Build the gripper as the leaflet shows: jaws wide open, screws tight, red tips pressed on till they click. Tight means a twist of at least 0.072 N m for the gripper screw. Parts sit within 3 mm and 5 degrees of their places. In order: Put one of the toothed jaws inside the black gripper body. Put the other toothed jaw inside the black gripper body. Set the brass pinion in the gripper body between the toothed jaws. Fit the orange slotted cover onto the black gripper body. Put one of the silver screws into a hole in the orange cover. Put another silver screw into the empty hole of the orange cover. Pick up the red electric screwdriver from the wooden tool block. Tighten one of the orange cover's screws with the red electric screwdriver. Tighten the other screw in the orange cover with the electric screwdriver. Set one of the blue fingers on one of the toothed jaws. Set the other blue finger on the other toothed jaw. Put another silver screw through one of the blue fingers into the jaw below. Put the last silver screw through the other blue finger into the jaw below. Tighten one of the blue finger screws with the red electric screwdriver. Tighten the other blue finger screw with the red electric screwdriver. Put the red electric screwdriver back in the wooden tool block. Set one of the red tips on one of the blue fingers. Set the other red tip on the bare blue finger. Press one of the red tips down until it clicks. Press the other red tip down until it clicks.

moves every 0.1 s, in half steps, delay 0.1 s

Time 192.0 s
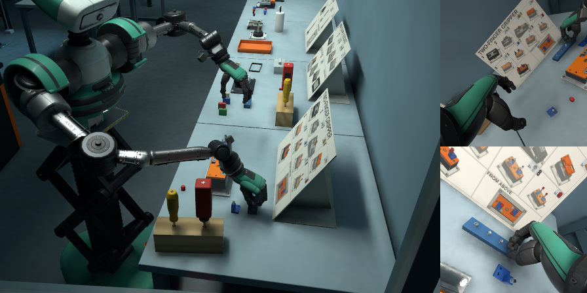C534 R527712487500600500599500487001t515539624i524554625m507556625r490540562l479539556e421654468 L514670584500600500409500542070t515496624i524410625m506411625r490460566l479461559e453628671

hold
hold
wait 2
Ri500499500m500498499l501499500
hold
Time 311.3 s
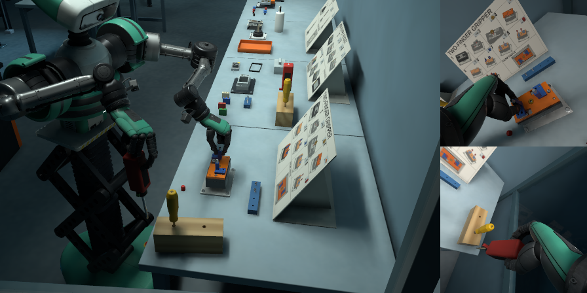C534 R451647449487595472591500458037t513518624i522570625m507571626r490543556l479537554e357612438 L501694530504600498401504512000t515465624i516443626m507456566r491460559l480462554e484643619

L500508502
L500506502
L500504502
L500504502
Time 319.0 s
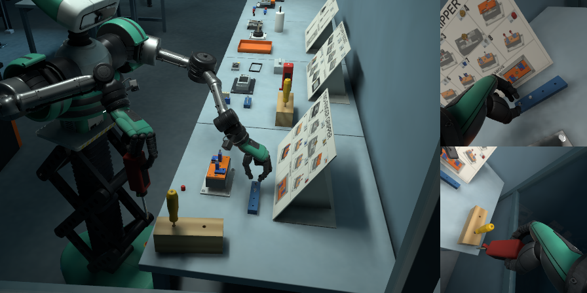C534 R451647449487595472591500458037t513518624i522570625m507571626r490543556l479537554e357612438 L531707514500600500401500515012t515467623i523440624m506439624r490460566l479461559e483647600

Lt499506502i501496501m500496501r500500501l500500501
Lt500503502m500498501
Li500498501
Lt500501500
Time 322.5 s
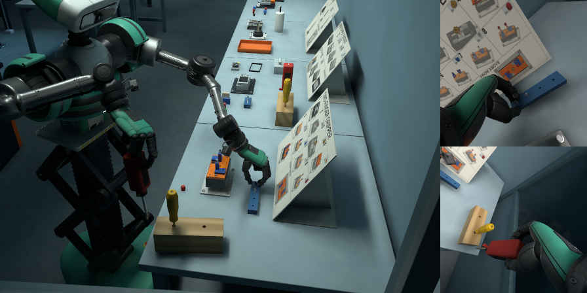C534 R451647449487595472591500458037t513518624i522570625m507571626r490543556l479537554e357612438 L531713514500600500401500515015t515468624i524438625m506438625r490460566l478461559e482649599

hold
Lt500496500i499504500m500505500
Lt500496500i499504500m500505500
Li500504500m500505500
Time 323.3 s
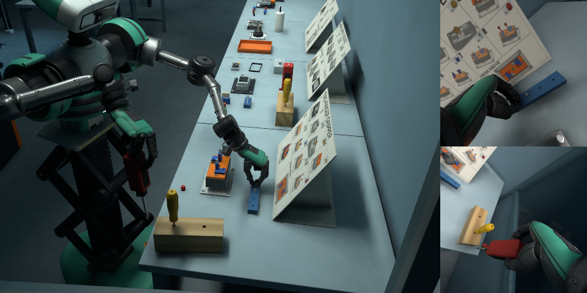C534 R451647449487595472591500458037t513518624i522570625m507571626r490543556l479537554e357612438 L531713514500600500401500514001t515463625i524445626m506448626r490460566l478461559e483649599

Ll501500497
Lr500500497
hold
Lr500499498l500499498
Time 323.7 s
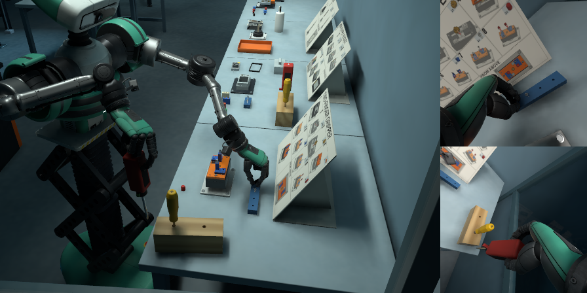C534 R451647449487595472591500458037t513518624i522570625m507571626r490543556l479537554e357612438 L531713514500600500401500514000t515461624i524445626m507448625r490460563l479461557e483649599

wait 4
Li499503499l501501500
hold
hold
hold
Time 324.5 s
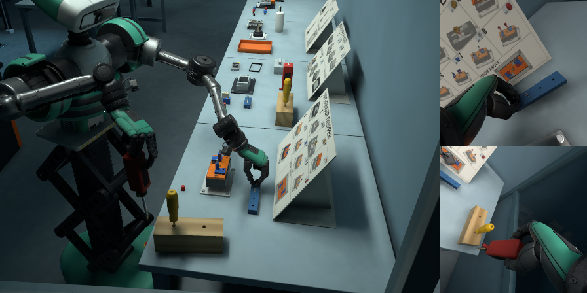C534 R451647449487595472591500458037t513518624i522570625m507571626r490543556l479537554e357612438 L531713514500600500401500514000t515461624i524445626m507448625r490459561l479460555e483649599

Lm500501500l501501500
hold
hold
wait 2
L500484502
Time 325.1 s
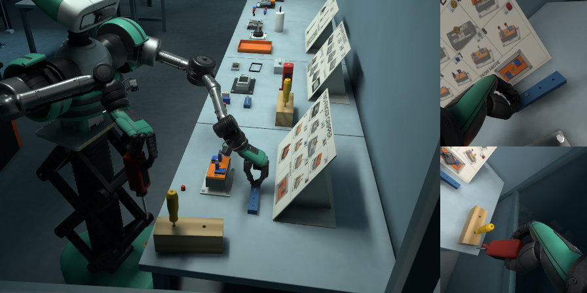C534 R451647449487595472591500458037t513518624i522570625m507571626r490543556l479537554e357612438 L531713514500600500401500514000t515461624i524445626m507448626r490459561l480461555e483649599

L498466502500502500500
L494452501500512500500
L490448501500524500500e510472526
L488448502500532500500
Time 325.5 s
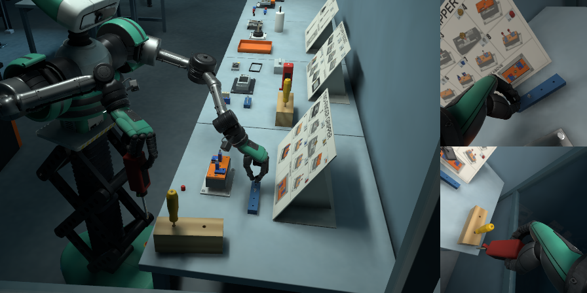C534 R451647449487595472591500458037t513518624i522570625m507571626r490543556l479537554e357612438 L530707514500600500402500518000t515461624i524445626m507448626r490459561l480461555e483647601

L486450502500538500500
L484454502500540500500
L484454502500540500500
L484454502500540500500
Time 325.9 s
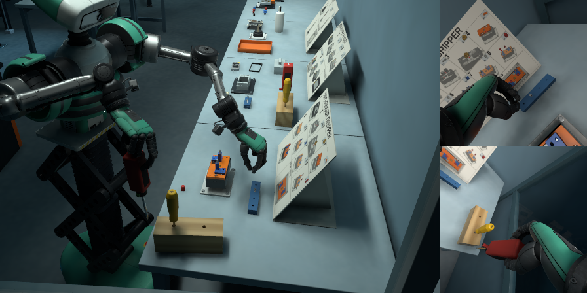C534 R451647449487595472591500458037t513518624i522570625m507571626r490543556l479537554e357612438 L528697514500600500409500542000t515461624i524445626m507448626r490459561l480461555e485643608

L484454502500540500500
L482456501500540502500
L477462503500540502500e500482524
L471474504500540500500e500486524
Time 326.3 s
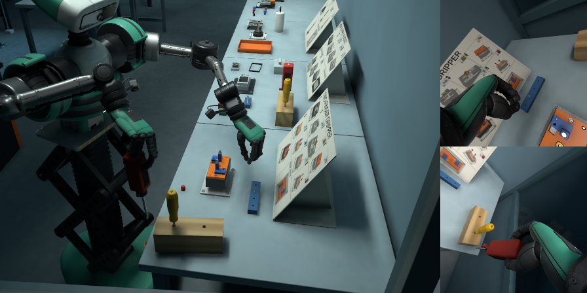C534 R451647449487595472591500458037t513518624i522570625m507571626r490543556l479537554e357612438 L524688514500600500424500565000t515461624i524445626m507448626r490459561l480461555e485639613

L465480501498540500500e499492522
L459490502500540500500
L453492501500540500500
L451498503500540500500
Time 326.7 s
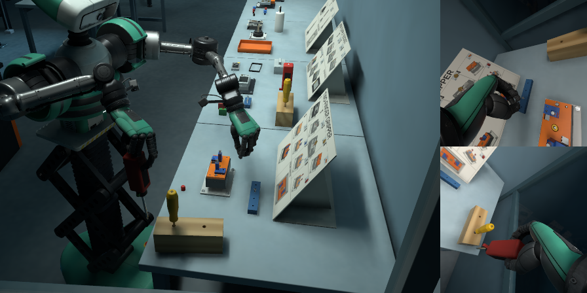C534 R451647449487595472591500458037t513518624i522570625m507571626r490543556l479537554e357611438 L517684514500600500446500584000t515461624i524445626m507448626r490459561l480461555e485637618

L453500503500540502500
L455504504500538502500
L461512502500532502500
L473530502500522500500
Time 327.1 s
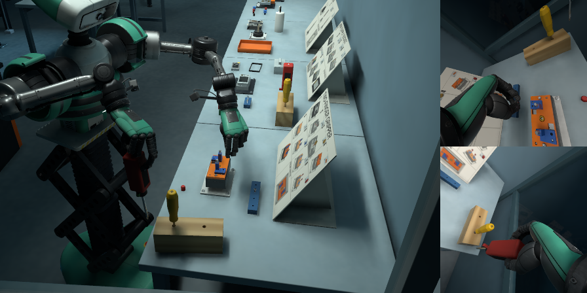C534 R451647449487595472591500458037t513518624i522570625m507571626r490543556l479537554e357611438 L508684515500600500471500596000t515461624i524445626m507448626r490459561l480461555e485639621

L486544500500512500500
L494544501
L498532500
L500518500
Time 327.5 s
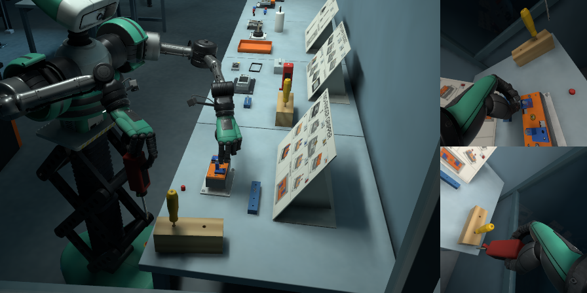C534 R451647449487595472591500458037t513518624i522570625m507571626r490543556l479537554e357611438 L504691515500600500482500598000t515461624i524445626m507448626r490459561l480461555e484642621

hold
hold
hold
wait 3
L502502502e502494502
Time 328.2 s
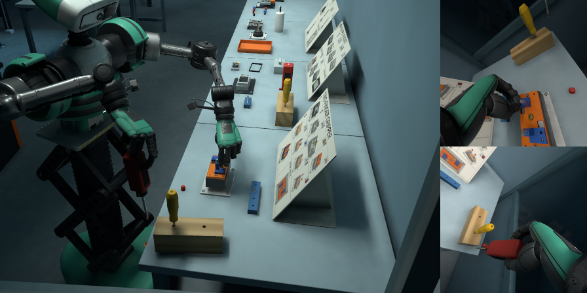C534 R451647449487595472591500458037t513518624i522570625m507571626r490543556l479537554e357611438 L504694515500600500482500598000t515461624i524445626m507448626r490459561l480461555e484643621

L502506502
L503508505
L502508502500498500500
L502508502
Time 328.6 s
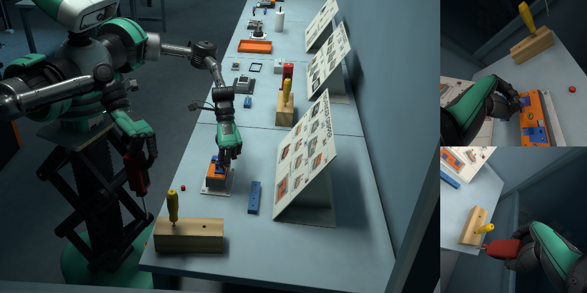C534 R451647449487595472591500458037t513518624i522570625m507571626r490543556l479537554e357612438 L505695516500600500481500598000t515461624i524445626m507448626r490459561l480461555e484643621

L500506500
L502504500
L500504500
hold
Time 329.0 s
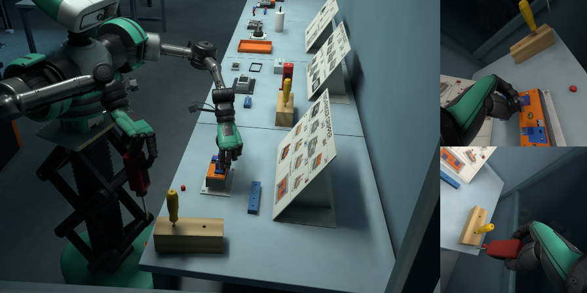C534 R451647449487595472591500458037t513518624i522570625m507571626r490543556l479537554e357612438 L505696515500600500481500598000t515461624i524445626m507448626r490459561l480461555e484643621

hold
hold
hold
hold
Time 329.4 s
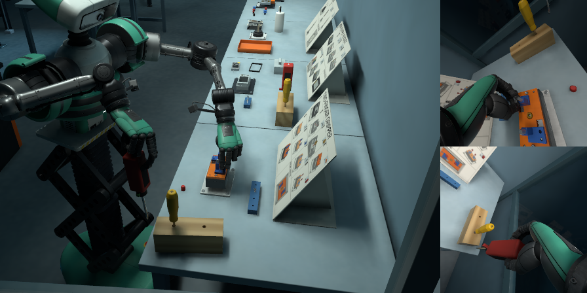C534 R451647449487595472591500458037t513518624i522570625m507571626r490543556l479537554e357612438 L505697515500600500481500598000t515461624i524444626m507449626r490459561l480461555e484643621

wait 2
L500498500
L500496500
L500492500
L500490500
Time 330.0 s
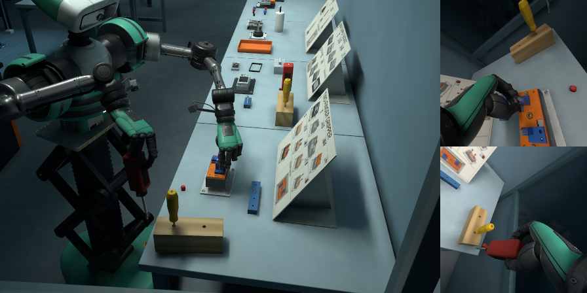C534 R451647449487595472591500458037t513518624i522570625m507571626r490543556l479537554e357612438 L505696515500600500481500598000t515461624i524444626m507449626r490459561l480461555e484643621

hold
L500494502
hold
hold
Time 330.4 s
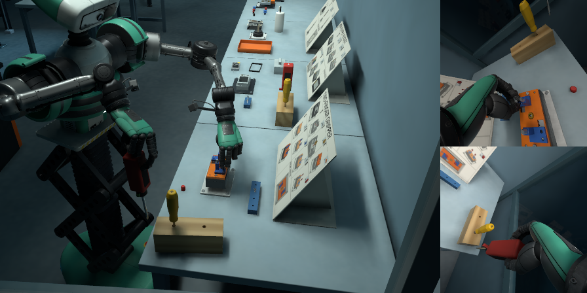C534 R451647449487595472591500458037t513518624i522570625m507571626r490543556l479537554e357612438 L505695515500600500481500598000t515461624i524444626m507449626r490459561l480461555e484643621

hold
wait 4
L500494500
L500490500
L500484500
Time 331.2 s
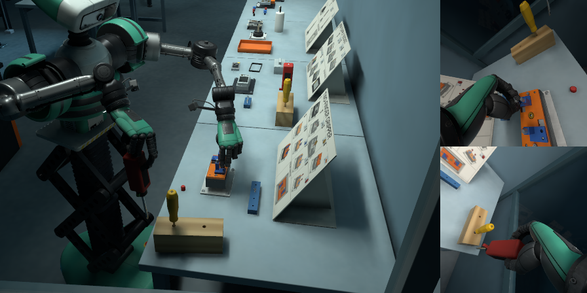C534 R451647449487595472591500458037t513518624i522570625m507571626r490543556l479537554e357612438 L505694515500600500481500598000t515461624i524444626m507449626r490459561l480461555e484643622

L498482500
L498484502
L500490502
hold
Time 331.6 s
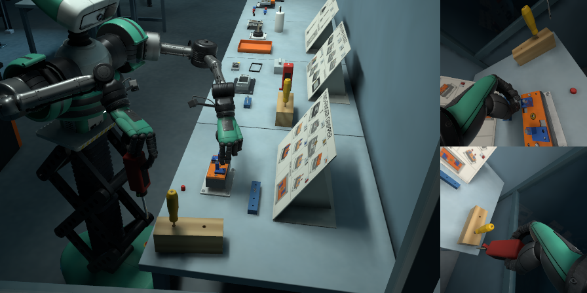C534 R451647449487595472591500458037t513518624i522570625m507571626r490543556l479537554e357612438 L505691515500600500481500598000t515461624i524444626m507449626r490459561l480461555e484642622

L500498500
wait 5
L498506500
L496512501
L496518501
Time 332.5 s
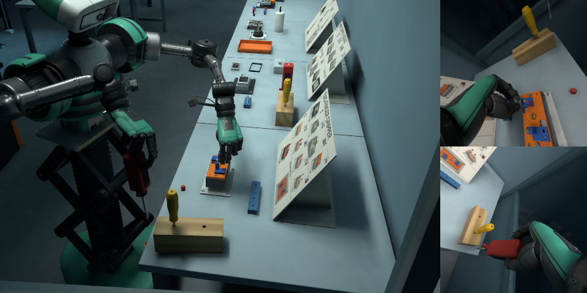C534 R451647449487595472591500458037t513518624i522570625m507571626r490543556l479537554e357612438 L505691515500600500481500598000t515461624i524444626m507449626r490459561l480461555e484642622

L496516501
L498514502
L498508500
L500504500
